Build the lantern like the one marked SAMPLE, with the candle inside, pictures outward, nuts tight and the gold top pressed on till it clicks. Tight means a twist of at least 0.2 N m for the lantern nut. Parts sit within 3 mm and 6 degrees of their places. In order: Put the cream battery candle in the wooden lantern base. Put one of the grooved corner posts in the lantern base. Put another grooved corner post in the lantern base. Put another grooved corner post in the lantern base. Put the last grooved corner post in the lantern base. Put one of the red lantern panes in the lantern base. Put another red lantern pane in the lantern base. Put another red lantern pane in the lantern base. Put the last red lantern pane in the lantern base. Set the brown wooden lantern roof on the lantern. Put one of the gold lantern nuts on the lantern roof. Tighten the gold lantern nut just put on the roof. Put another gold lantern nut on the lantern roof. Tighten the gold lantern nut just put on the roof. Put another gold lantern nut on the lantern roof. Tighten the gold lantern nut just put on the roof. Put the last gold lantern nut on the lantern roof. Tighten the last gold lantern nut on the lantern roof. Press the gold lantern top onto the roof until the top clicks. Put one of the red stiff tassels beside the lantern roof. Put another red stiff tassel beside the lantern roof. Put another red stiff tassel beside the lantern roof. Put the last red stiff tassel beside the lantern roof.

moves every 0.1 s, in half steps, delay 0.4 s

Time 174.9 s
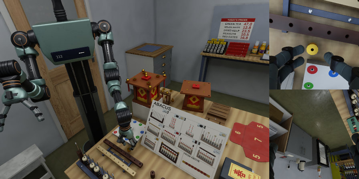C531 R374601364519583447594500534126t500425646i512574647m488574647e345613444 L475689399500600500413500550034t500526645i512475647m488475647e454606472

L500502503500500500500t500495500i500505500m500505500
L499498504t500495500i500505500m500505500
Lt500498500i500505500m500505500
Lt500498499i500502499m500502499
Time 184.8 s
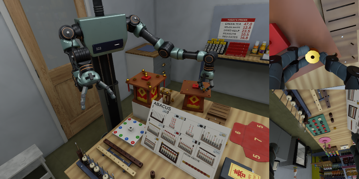C531 R449601394528583451587500550126t500425646i512574647m488574647e406613468 L615648480500600501556501417015t500516645i512484646m488484646e553586529

L496504501
L496504501
L499502501
hold
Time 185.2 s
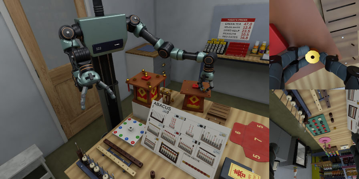C531 R449601394528583451587500550126t500425646i512574647m488574647e406613468 L615650479501600501556501417015t500516645i512484646m488484646e553586529

hold
hold
hold
L496498501499548501500t500490496i500509496m500508497
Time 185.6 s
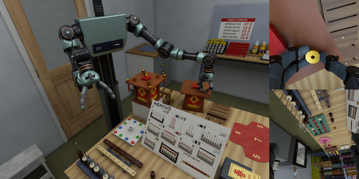C531 R449601394528582451587500550126t500425646i512574647m488574647e406613468 L615651479501600501556500417015t500517645i512484646m488484646e553586529

L493496501497594503500t500489496i500510496m500509497
L493496501499616501500
L493496501499616501500
L493496501500616500500
L494496503500618500500
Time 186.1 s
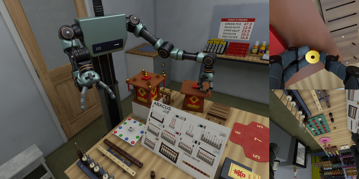C531 R449601394528583451587500550126t500425646i512574647m488574647e406613468 L615651479501600501546500411015t500516645i512484646m488484646e553586529

L493496504500620500500
L493496504500618500500
L496496504499616499500
L496496504499620499500
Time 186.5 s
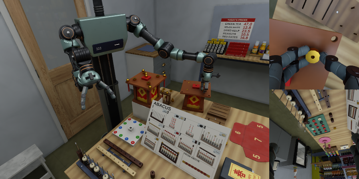C531 R449601394528582451587500550126t500425646i512574647m488574647e406613468 L615651479500600500466500406015t500516645i512484646m488485646e553587530

L496496504500618500500
L496496504500616500500
L497496503500616500500
L497496503500620500500
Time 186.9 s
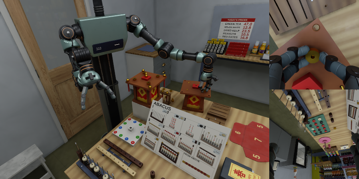C531 R449601394528583451587500550126t500425646i512574647m488574647e406613468 L615651480500600500407500464015t500516645i512484646m488485646e552588531

L497496503500618500500
L497496503500616500500
L499496501500618500500
L499496501499618499500
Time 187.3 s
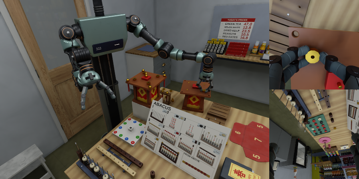C531 R449601394528583451587500550126t500425646i512574647m488574647e406613468 L615651480500600500411500546015t500516645i512484646m488484646e552588531

L499496501499616499500
L499496501500618500500
L497496500500616500500
L497496500500618500500
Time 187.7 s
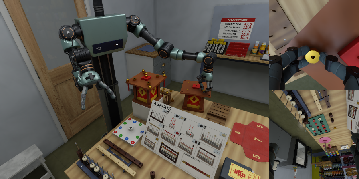C531 R449601394528583451587500550126t500425646i512574647m488574647e406613468 L615651481500600500486500599015t500516645i512484646m488485646e553587531

L497496500499618499500
L497496500499620499500
L496496499500618500500t500490496i500509497m500507498
L496496499501620499500t500496499i500504499m500503499
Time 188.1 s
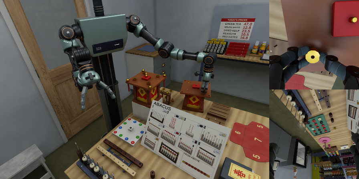C531 R449601394528583451587500550126t500425646i512574647m488574647e406613468 L616651480500600500556500583015t500516645i512484646m488485646e553587530

L496496499500614500500t500501500i500499500m500499500
L494496500500584500500t500502500i500498500m500498500
L496498501500538500500t500503500i500497500m500497500
Lt500504500i500496500m500496500
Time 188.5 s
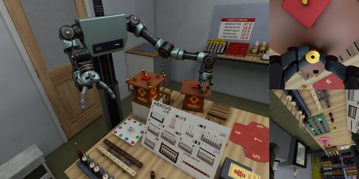C531 R449601394528583451587500550126t500425646i512574647m488574647e406613468 L616651480500600500599500511015t500516645i512484646m488485646e553586529

Lt500506500i500494500m500493500
Li500496500m500495500
L496496501499494499500
L497496503499458499500
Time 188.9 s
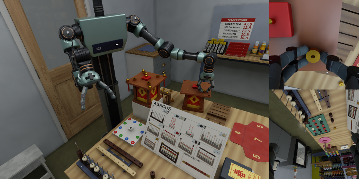C531 R449601394528583451587500550126t500425646i512574647m488574647e406613468 L616651480500600500589500455020t500519646i512482646m488482646e553586529

L499496504500414500500
L499496504500390500500
L496498504500384500500
L496498504500386500500
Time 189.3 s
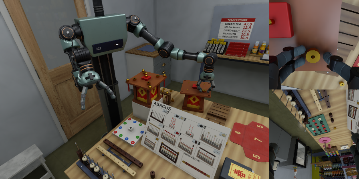C531 R449601394528583451587500550126t500425646i512574647m488574647e406613468 L615651479500600500591500458031t500525646i512477646m488476646e553586529

L496496504500384500500
L496496504500384500500
L494498506500386500500
L494498503500384500500
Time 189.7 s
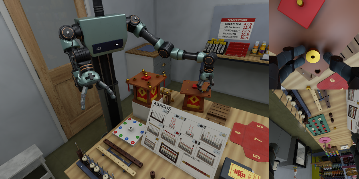C531 R449601394528583451587500550126t500425646i512574647m488574647e406613468 L616651480500600500594500534032t500525646i512477646m488476646e553587530

L494496503500384500500
L494496500500384500500
L493496501500384500500
L494496500499384499500
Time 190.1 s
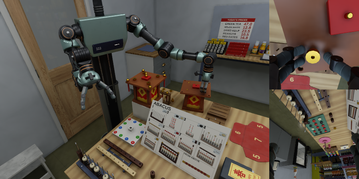C531 R449601394528583451587500550126t500425646i512574647m488574647e406613468 L615651481500600500538500592032t500525646i512477646m488476646e553587531

L494498500499386499500
L494498500500384500500
L494498500499384501500
L497496500500384500500
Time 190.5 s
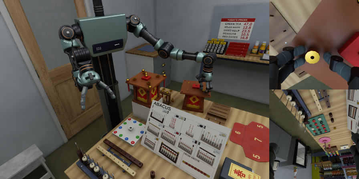C531 R449601394528583451587500550126t500425646i512574647m488574647e406613468 L615651481500600500458500591032t500525646i512477646m488476646e552588531

L497498500500386500500
L497496497500386500500
L497496497500384500500
L499496499499384499500
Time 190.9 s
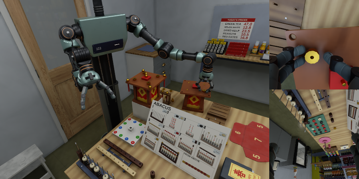C531 R449601394528583451587500550126t500425646i512574647m488574647e406613468 L614651480500600500408500539032t500525646i512477646m488476646e552588531

L499498501499384499500
L499498501500384500500
L500496500500386500500
L500496500500386500500
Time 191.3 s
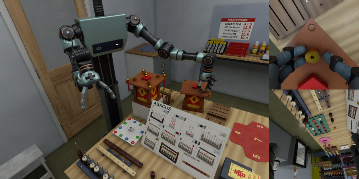C531 R449601394528583451587500550126t500425646i512574647m488574647e406613468 L614651480500600500409500459032t500525646i512477646m488476646e552587530

L499498501500386500500t500496499i500503500m500503500
L500496503500384500500t500494499i500504500m500505500
L499496504500390500500t500495500i500504500
L499496504500426500500t500496500i500504500m500505500
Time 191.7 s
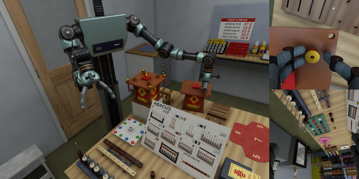C531 R449601394528582451587500550126t500425646i512574647m488574647e406613468 L615651479500600500470500405032t500525646i512477646m488476646e553587529

L497498503500470500500t500496500i500504500m500505500
Lt500496500i500504500
Lt500499500i500501500m500501500
L497496500500506500500t500495498i500503499m500504498
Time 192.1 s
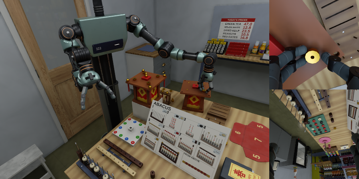C531 R449601394528583451587500550126t500425646i512574647m488574647e406613468 L616651479500600500549500413023t500520645i512480646m488480646e553586529

L494498500500542500500t500491496i500506497m500507497
L494498500500586500500t500490496i500507497m500508497
L494496500500608500500t500490496i500508497m500509497
L493496501500614500500t500492497i500506498m500507498
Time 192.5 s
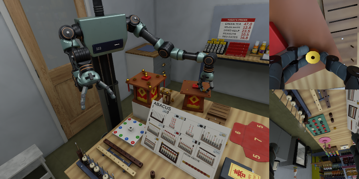C531 R449601394528582451587500550126t500425646i512574647m488574647e406613468 L616651480500600500560500420018t500518646i512483647m488483647e553586529

L493496501499616499500t500493498i500505499
L494496503499614499500
L494496503500618500500m500506498
L494496503500616500500t500492497i500506498m500507498
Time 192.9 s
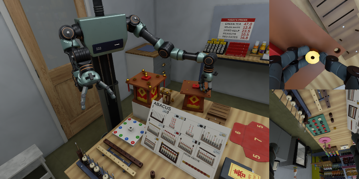C531 R449601394528583451587500550126t500425646i512574647m488574647e406613468 L615651479500600500515500401015t500516645i512484646m488484646e553586529

L494496503500614500500
L496496504500616500500
L496496504500616500500
L496496504499618499500
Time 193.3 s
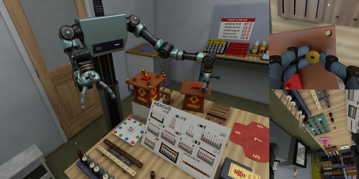C531 R449601394528582451587500550126t500425646i512574647m488574647e406613468 L615651480500600500436500423015t500516645i512484646m488484646e552587530

L496496504499616499500
L497496506500618500500
L499496504500616500500
L499496504500616500500
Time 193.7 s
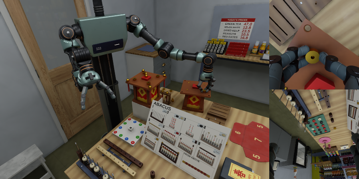C531 R449601394528583451587500550126t500425646i512574647m488574647e406613468 L615651480500600500400500495015t500516645i512484646m488484646e552587530

L499496504500618500500
L499496501501616499500
L499496501501616499500
L499496501500616500500
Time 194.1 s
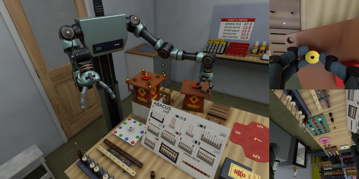C531 R449601394528583451587500550126t500425646i512574647m488574647e406613468 L615651480500600500437500577015t500516645i512484646m488484646e553588531

L499496501500618500500
L499496501500616500500
L499496501500616500500
L497496500500614500500
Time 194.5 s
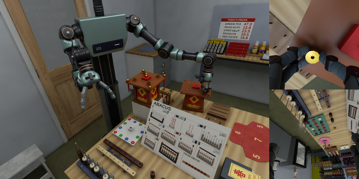C531 R449601394528583451587500550126t500425646i512574647m488574647e406613468 L615651481500600500514500599015t500516645i512484646m488484646e553587530

L497496500500618500500
L497496500500618500500t500494498i500505499m500506498
L496496499499616499500t500498499i500502499m500502499
L496496499499610499500t500501500i500499500m500499500
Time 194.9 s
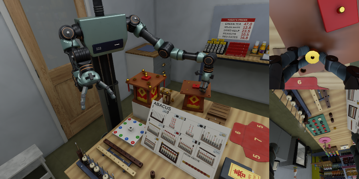C531 R449601394528583451587500550126t500425646i512574647m488574647e406613468 L616651480500600500576500565015t500516645i512484646m488484646e553587530

L497496500500574500500t500502500i500498500m500498500
L497498500500532500500t500503500i500497500m500497500
Lt500504500i500496500m500496500
Lt500506500i500495500m500494500
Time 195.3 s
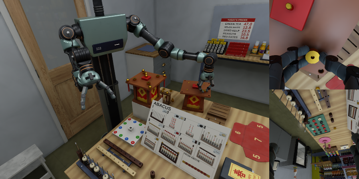C531 R449601394528583451587500550126t500425646i512574647m488574647e406613468 L616651480500600500597500477016t500517645i512483646m488484646e553586530

L497496503
L497496503500486500500m500497500
L496496504500444500500
L496496504500406500500
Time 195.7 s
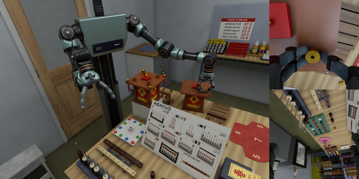C531 R449601394528583451587500550126t500425646i512574647m488574647e406613468 L616651479500600500589500454024t500521645i512480646m488480646e553586529

L497498506500388500500
L496498504500386500500
L496496504500386500500
L496496504500384500500
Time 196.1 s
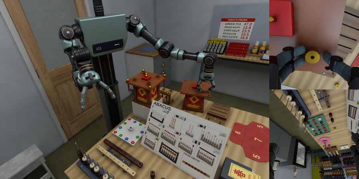C531 R449601394528583451587500550126t500425646i512574647m488574647e406613468 L616651480500600500595500470031t500524645i512477646m488476647e553586529

L496498504500384500500
L494498503500384500500
L493496501500384500500
L493496501500384500500
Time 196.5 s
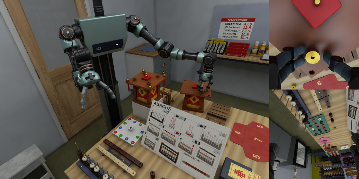C531 R449601394528583451587500550126t500425646i512574647m488574647e406613468 L616651480500600500582500558031t500524645i512476646m488476647e553587530

L493496501500386500500
L494496500500384500500
L494498500500384500500
L494498500500384500500
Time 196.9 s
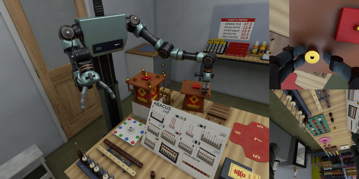C531 R449601394528583451587500550126t500425646i512574647m488574647e406613468 L615651481500600500522500598031t500524645i512476646m488476647e553587531

L496496499499386499500
L496496499499384499500
L497498500500382500500
L497498500500384500500
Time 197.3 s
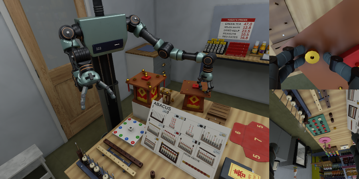C531 R449601394528583451587500550126t500425646i512574647m488574647e406613468 L615651481500600500435500576031t500524645i512476646m488476647e552588531

L499496499500382500500
L497496500500384500500
L497496500500384500500
L497498500500384500500
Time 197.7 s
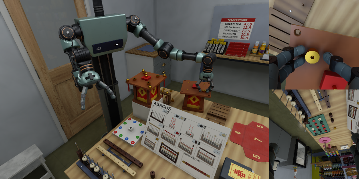C531 R449601394528583451587500550126t500425646i512574647m488574647e406613468 L614651480500600500401500514031t500524645i512476646m488476647e552588530

L500496500499384499500
L500496500500386500500
L499498501500384500500
L499498501500386500500t500496500i500505500m500505500
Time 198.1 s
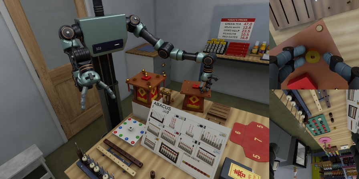C531 R449601394528583451587500550126t500425646i512574647m488574647e406613468 L615651480500600500431500427031t500524645i512476646m488476647e552587530

L500498503501386499500
L500496503500398500500t500496500m500505500
L497496503500440500500t500496500i500505500m500505500
L497496503t500496500i500505500m500505500
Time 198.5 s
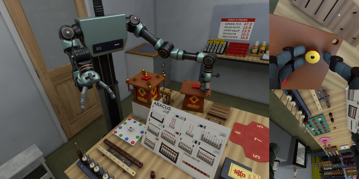C531 R449601394528583451587500550126t500425646i512574647m488574647e406613468 L615651479500600500507500400031t500524645i512477646m488476647e553587529

Lt500496500
Lt500498499i500502499m500502499
L497496500500514500500t500493497i500505497m500506497
L496498499500554500500t500489495i500509496m500509496
